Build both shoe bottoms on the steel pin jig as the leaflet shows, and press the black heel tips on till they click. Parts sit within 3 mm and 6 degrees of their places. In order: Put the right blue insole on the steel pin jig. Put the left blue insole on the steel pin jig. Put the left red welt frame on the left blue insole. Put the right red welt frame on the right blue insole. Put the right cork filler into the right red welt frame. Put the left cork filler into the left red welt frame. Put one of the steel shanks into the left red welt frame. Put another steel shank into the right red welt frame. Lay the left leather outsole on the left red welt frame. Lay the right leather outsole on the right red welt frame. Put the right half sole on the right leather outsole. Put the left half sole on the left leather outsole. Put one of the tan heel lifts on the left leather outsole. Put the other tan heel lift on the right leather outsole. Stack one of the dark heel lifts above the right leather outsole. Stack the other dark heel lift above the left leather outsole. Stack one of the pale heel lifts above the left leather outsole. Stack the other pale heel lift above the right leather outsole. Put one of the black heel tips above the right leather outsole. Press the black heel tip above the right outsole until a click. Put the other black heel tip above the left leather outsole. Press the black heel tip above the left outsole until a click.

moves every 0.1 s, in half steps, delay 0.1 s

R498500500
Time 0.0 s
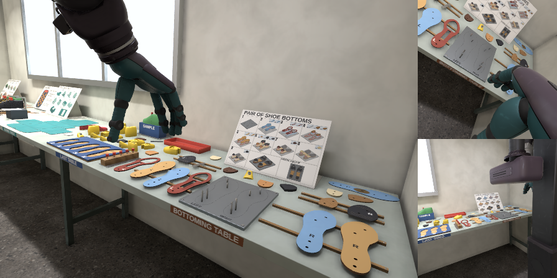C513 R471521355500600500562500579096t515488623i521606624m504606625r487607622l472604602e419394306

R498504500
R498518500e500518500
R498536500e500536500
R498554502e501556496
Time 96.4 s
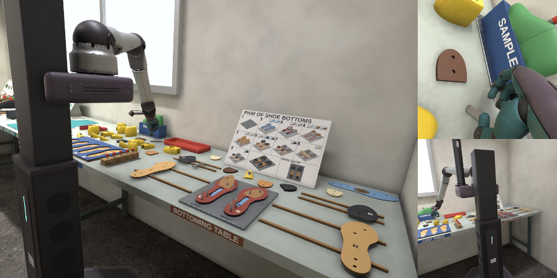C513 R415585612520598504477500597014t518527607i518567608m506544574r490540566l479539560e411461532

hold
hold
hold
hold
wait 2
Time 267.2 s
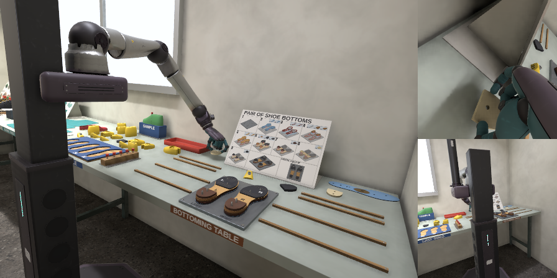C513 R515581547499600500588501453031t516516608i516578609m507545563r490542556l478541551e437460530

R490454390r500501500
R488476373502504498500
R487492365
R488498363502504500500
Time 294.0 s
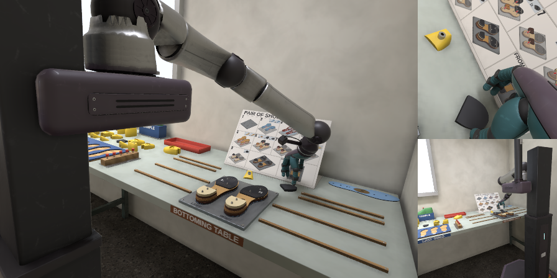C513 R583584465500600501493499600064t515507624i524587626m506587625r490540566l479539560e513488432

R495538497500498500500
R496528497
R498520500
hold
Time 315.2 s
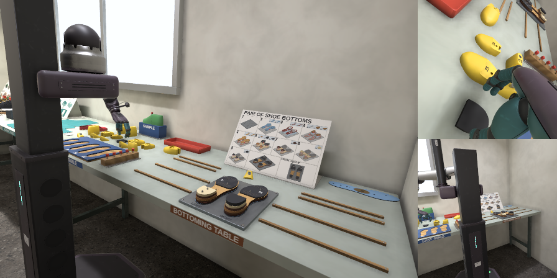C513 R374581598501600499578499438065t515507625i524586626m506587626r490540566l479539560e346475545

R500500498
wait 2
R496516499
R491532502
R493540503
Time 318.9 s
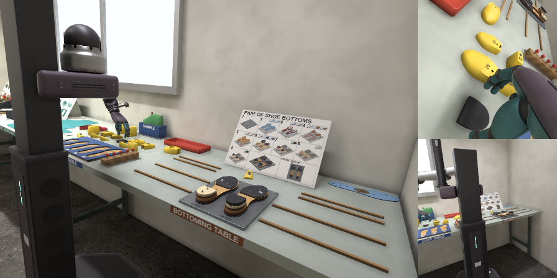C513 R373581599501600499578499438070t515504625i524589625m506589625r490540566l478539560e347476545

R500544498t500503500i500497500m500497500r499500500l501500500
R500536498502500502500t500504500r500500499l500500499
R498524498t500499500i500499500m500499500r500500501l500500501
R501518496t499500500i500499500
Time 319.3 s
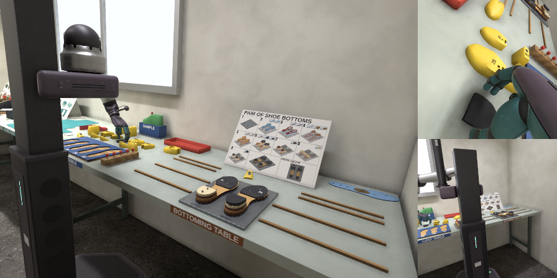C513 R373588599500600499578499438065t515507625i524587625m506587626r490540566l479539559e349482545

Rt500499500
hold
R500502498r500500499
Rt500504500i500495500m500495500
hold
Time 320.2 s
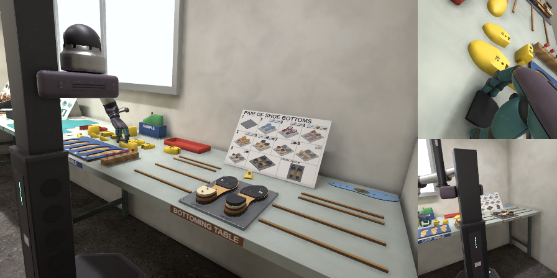C513 R372590599500600500578500438057t515509624i524579625m506582625r490540566l479539560e349483545

Rt500505500i500495500m500495500
Rt501505500i500495500m500495500
Rt501505500i500495500m500495500
Rt501500500i500499500m500495500
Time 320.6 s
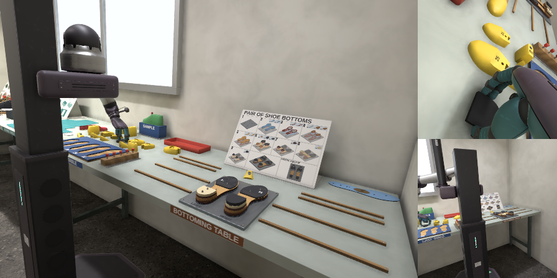C513 R373590599500600500578500438050t515512624i524577626m506576625r490540566l479539560e349483545

R500502498500500500500t500504500i500498500m500499500l500500499
Rt500505500r500500498l500500497
Rt500506500i500497500r500500497
R501502496m500498499r500500497
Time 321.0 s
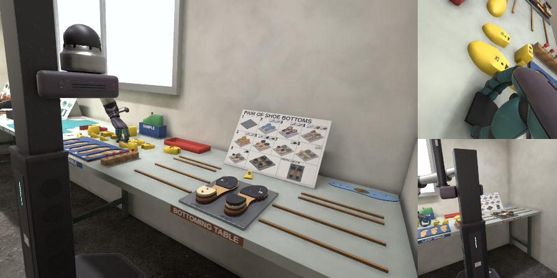C513 R372590599500600500578499438050t515512625i524577626m506576625r490540565l479539558e349484545

Ri500496499r500500497l500501498
hold
hold
R501484496
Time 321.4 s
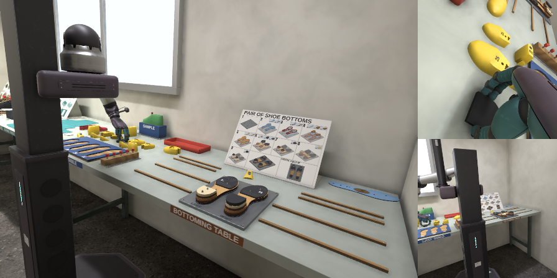C513 R373590599500600500578500438049t515512625i524576625m506575625r490540561l478540556e349483545

R501462496
R501426496
R506400491r500501499l501500499
R525398468
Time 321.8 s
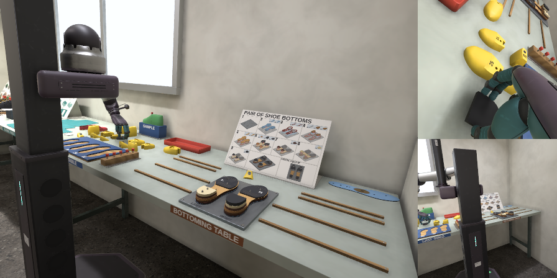C513 R373580599500600500578500438049t515512625i524575625m506575625r490540561l478540556e346474545

R549416441
R571448415
R582474401e480432477
R589492396500498498500e488446481
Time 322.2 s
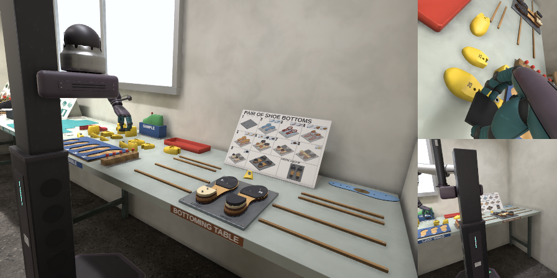C513 R383569587500600500578500438049t515512625i524575625m506575625r490541560l479540555e342456541

R590496394e495458487
R591496394e504462493
R590498392498498500500
R590498392
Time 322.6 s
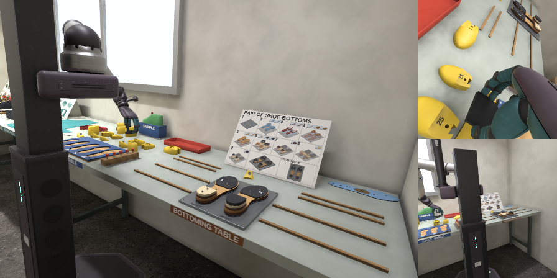C513 R399569569500600500579500439049t515512625i524575625m506575625r490541560l479540555e342449539

R590498392
R592498392
R591498394
R590498394
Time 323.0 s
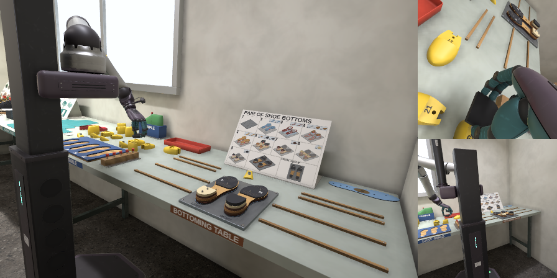C513 R415569551500600500579500439049t515512625i524575625m506575625r490541560l479540555e347445541

R590498394500498498500
R590498392
R590498392
R588498392
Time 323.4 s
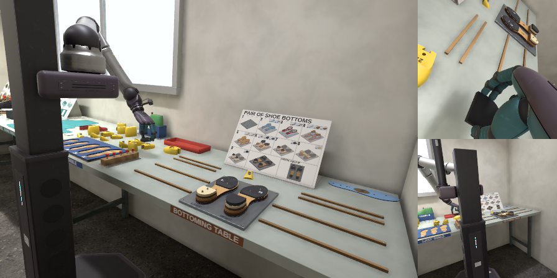C513 R430569533500600500580500440049t515512625i524575625m506575625r490541560l479540555e357445545

R586498389500498500500
R584498389
R583498387
R579498386
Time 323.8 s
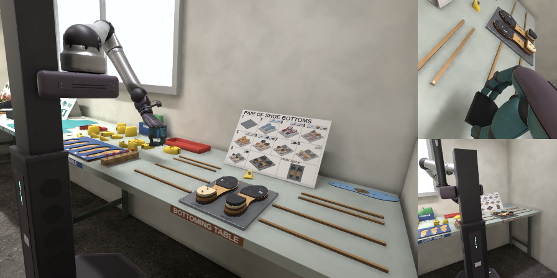C513 R445569514500600500580500441049t515512625i524575625m506575625r490541560l479540555e375446551

R577498383
R575498383
R576500381e640532494
R576500381500498500500
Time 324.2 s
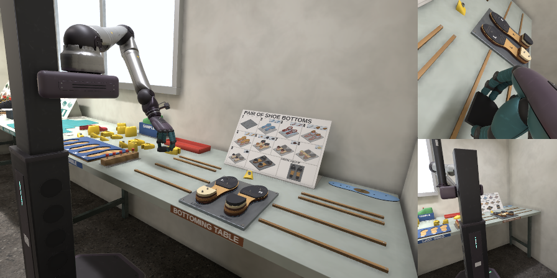C513 R459569495500600500580500441049t515512625i524575625m506575625r490541560l479540555e399450552

R575500383
R575498383
R575498383e638530447
R576498381500498498500e634530436
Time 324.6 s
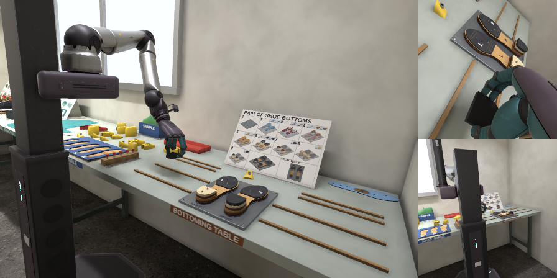C513 R472569475500600500581500441049t515512625i524575625m506575625r490541560l479540555e425455545

R575498383e626528426
R574498383
R575500383
R575498383e602510401
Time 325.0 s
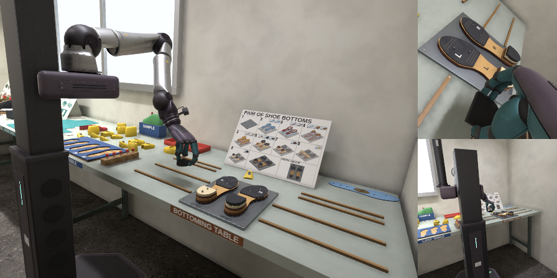C513 R485569455500600500581500442049t515512625i524575625m506575625r490541560l479540555e446458531

R575498383e591512398
R574498383498498500500e581508394
R570504388e571508394
R556524409e555528411
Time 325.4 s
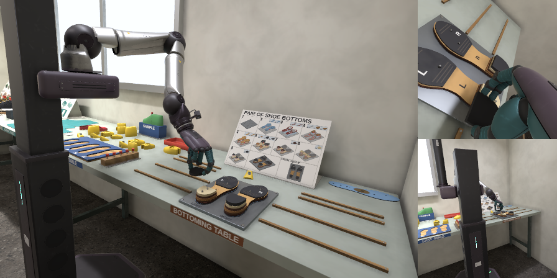C513 R499569435500600500582500443049t515512625i524575625m506575625r490541560l479540555e462459512

R540544437e537550438
R519542467
R507524487
R501506496
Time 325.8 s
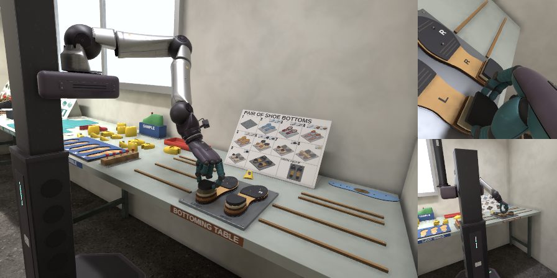C513 R504576426500600500582500443049t515512625i524575625m506575625r490541560l479540555e467466504

hold
hold
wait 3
R496500501
hold
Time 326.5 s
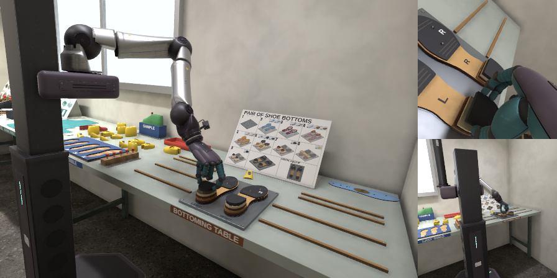C513 R504576426500600499582500443049t515512625i524575625m506575625r490541560l479540555e467466504

R495498503
R496498501
hold
hold
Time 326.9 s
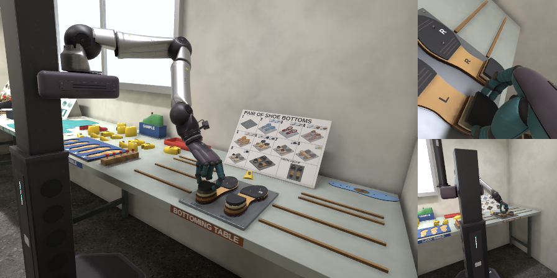C513 R504576427500600499582499443049t515512625i524575625m506575625r490541560l479540555e466466504

hold
R496502499502504502500
R496506501502506502500
R496512501502506502500
R498514500
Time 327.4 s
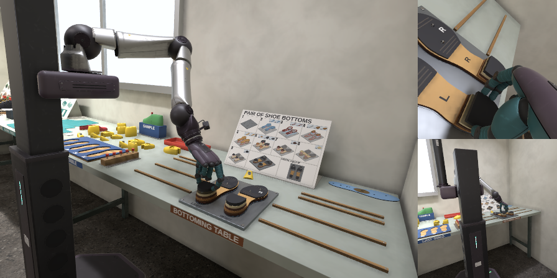C513 R503577427499600500581501441049t515512625i524575625m506575625r490541560l479540555e467466504

R498510500
hold
hold
hold
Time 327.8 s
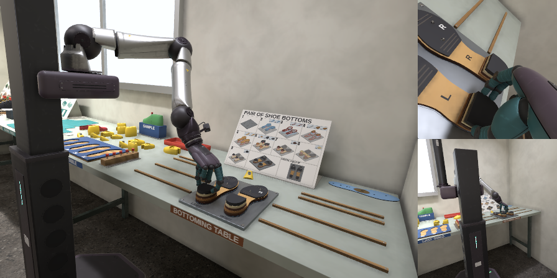C513 R504579427499600500580501440049t515512625i524575625m506575625r490541560l479540555e467467503

Rt501503500i500499500m500499500
Rt500499500i500499500m500499500
Rt500498500i500502500m500502500
Rt500496500i500504500m500505500
Rt500492500i500512500m500512500r500500501l500500501
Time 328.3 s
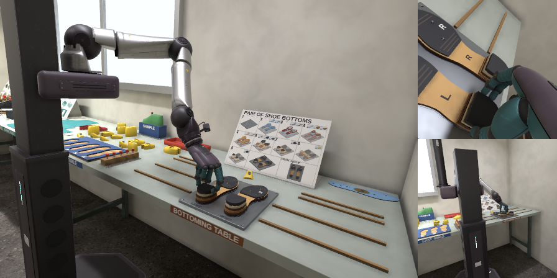C513 R503579427499600500580501440053t515510625i524577625m506577625r490541560l479540555e467467503

Rt500495500i500510500m500510500r500500502l500499502
Rt500499500r500499504l500499503
Rr500499504
R495492497500498500500r500500502l500500502
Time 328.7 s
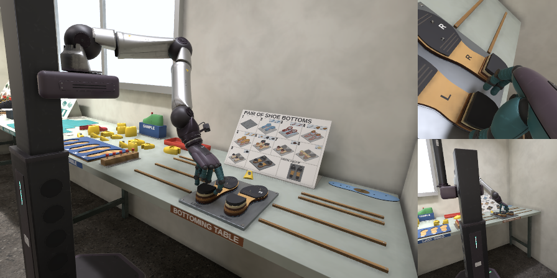C513 R503579427499600500580501440067t515506625i524587625m506587625r491540564l479539558e467467503

R489480494500494498500r499500502l500500502
R487476493500492498500t500510499i500487500m500488500
R489482494
R495490497500498498500t500511500i500488500m500488500
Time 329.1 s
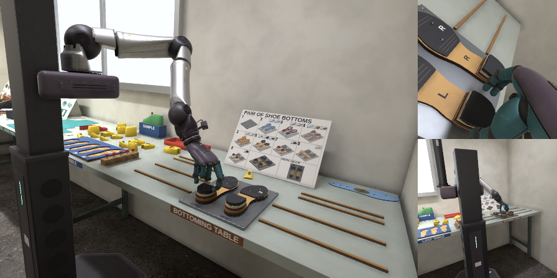C513 R502576426499600500582501443050t515513624i524578625m506578625r490540566l478539560e467465503

Rt500511500i499488500m500488500
R498498500t500510500i500495500m500490500
Rt500510500i500495500m500495500
Rt500503500i500497500m500497500
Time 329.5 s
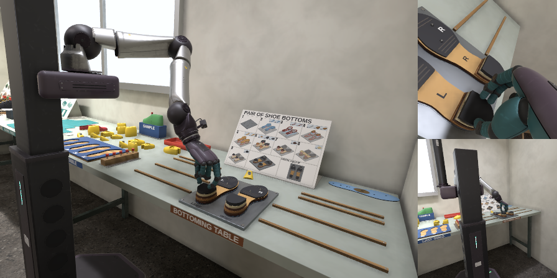C513 R502575426500600500582500443028t515525624i524569625m506567625r490540566l478539560e467465503

Rt500503500
Rm500498500
Rt501508498i499496499m500495499r500501498l501500498
R498502500t500503500i500498500m500499500r501500500l501500500
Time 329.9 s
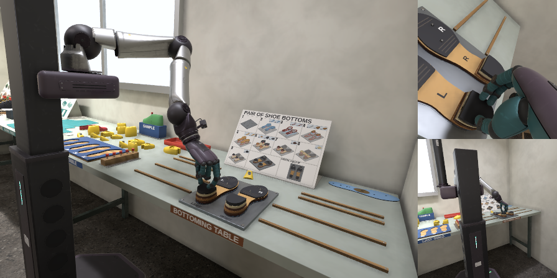C513 R502575426500600500582500443021t515529624i523565625m506564625r490540566l479539559e467465503

R498508500t500499500i500501500m500501500
R498512500i501502500r500500501l500500501
R498516500i500501500
R496518499e499522506
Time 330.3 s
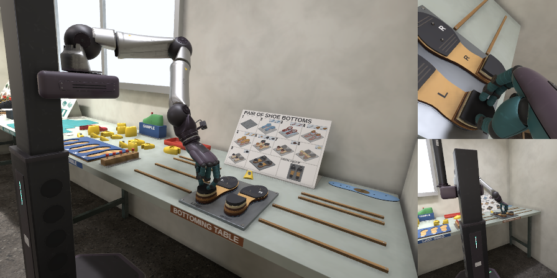C513 R502576426500600500582500443021t515529624i524564625m506564625r490540566l479539560e467467503

R496522499i500501501m500501501
R496524499m500501501
R496524499t500504500i500499500m500499500r500500499l500500499
Rt501509498i500498499m500497499r500500497l500500497
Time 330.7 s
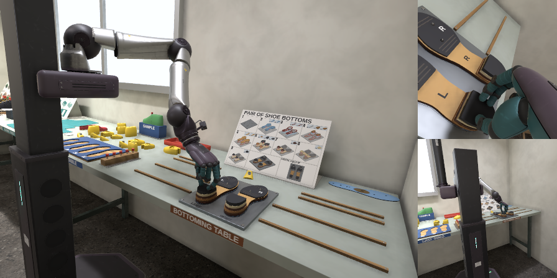C513 R502577426501600500582500443021t515528624i524564625m506564625r490540566l479539559e467468504

Rt501511498i499497499l501500497
R496514499t500510498m500497499r500500497
R496498499r500500497l501501498
R496490499t501506499i500498500m500502500r500500498l500500498
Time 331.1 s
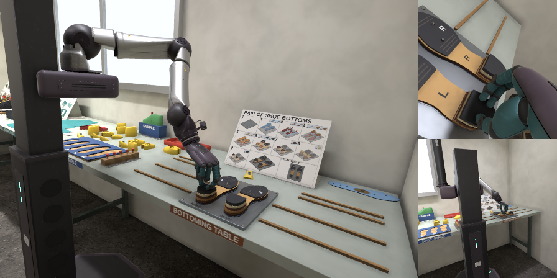C513 R502577426501600501582500443012t515535622i523564625m506561624r490540562l479540556e467467503

R494488499t500489502i500508501m500512502r500500501l500500501
R498488500t499475503i501521502m500522502l500499503
Rt499473502i500522501m500522501r500500502l500499503
Rr500500502l500500502
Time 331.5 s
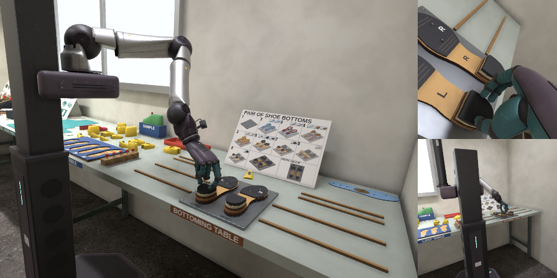C513 R502575426500600500582500443049t515516625i524580626m506580626r490540563l479539558e467466504

Ri500506499r500500502l500500502
Rm500502500r500500502
hold
hold
hold
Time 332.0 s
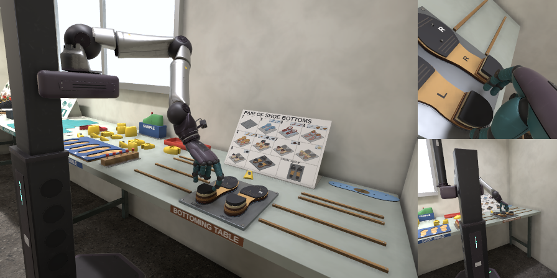C513 R502575426500600500582500443064t515507625i524586625m506586625r490540566l479539560e467465504

R500504500
R504510503
R504518503
R502524502
R500522500
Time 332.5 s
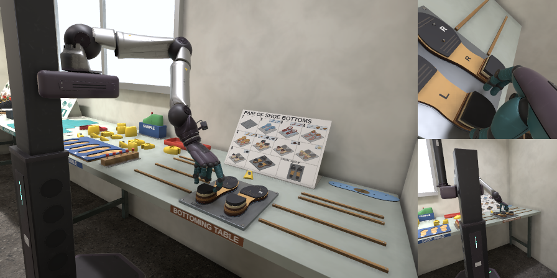C513 R503578427500600500582500443064t515507625i524586625m506586625r490540566l479539560e467468504

hold
hold
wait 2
Rt500504500i500495500m500495500
hold
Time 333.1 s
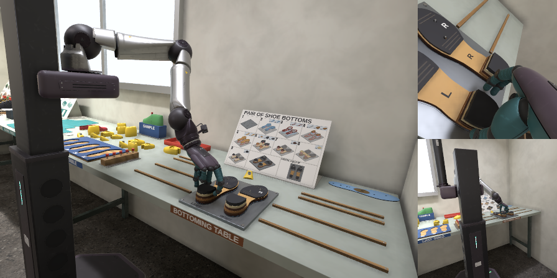C513 R503580427500600500582500443064t515507625i524586625m506586625r490540566l479539560e467469503

Ri500495500m500495500
Rt500504500i500495500m500495500
Ri500495500m500495500
Rt500504500i500495500m500495500
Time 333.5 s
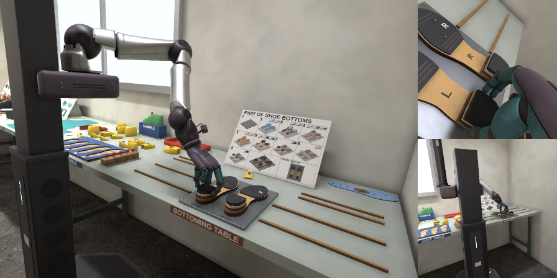C513 R503580427500600500582500443053t515512625i524579625m506579625r490540566l479539560e467469503

Rt500499500i500495500m500495500
Ri501500500m500495500
Rt500501500i500499500m500499500
Rt501507499i500498499m500499499r500500499l500500499
Rt501511499i499495500m500497499r500500497l501500497
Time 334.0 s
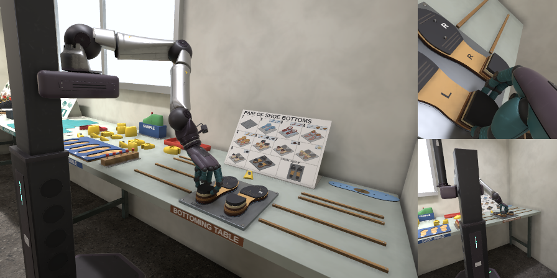C513 R503580427500600500582500443049t515512625i524577625m506575626r490540566l478539560e467469503

Rt500509499m500496499
Rt500509500i499494500m500494499r500500497l501501497
R498496500t500509499r500500497l501501497
R498494500
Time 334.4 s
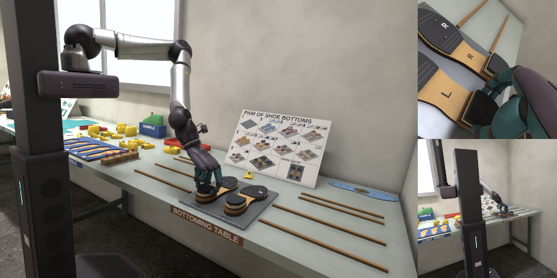C513 R503580427500600500582500443048t515513625i524576626m506575625r490540562l479540556e467469503

R496492499i500495499r500500497l500500498e499502504
hold
Rr500501497l500500498
R498494500
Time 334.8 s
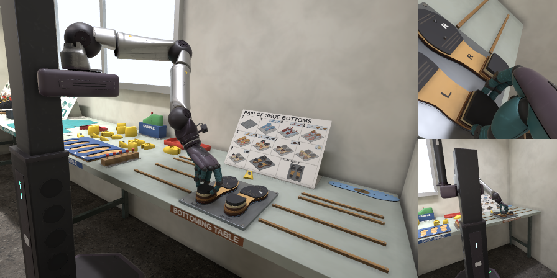C513 R503579427500600500582500443048t515513624i524576626m506575626r491540559l479540554e467470504

hold
Rr499501499l500501499
hold
Rt500504500i500497500m500497499
Rt500501500i500501500m500500501r501499500l500499501
Rt500498500i500502500m500502500
Rt500496500i500504500m500504500
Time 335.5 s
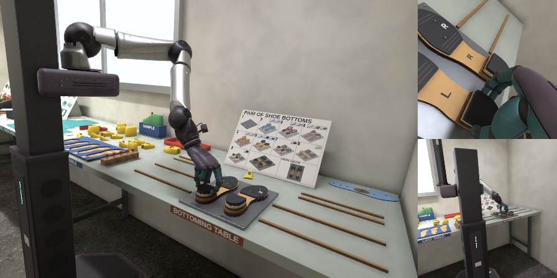C513 R503579427500600500582500443049t515512625i524577626m506576626r490541557l478540552e467469504

Rt500491500i500510500m500512499r500500502l501500502
Rt500493500i500508500m500510500r499500504l501499504
Rt500498500r499499504
Rt500502500m500501500r499500505
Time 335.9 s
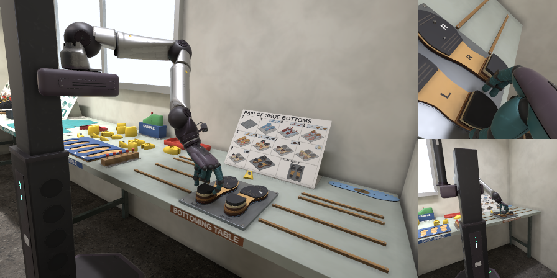C513 R503579427500600500582500443067t515505625i524586626m506586626r490540560l479539555e467469504

R498480500r500500504l500500502
R498446500
R498410498r500500502l500500502e495412497
R496386497r500500502e487386495
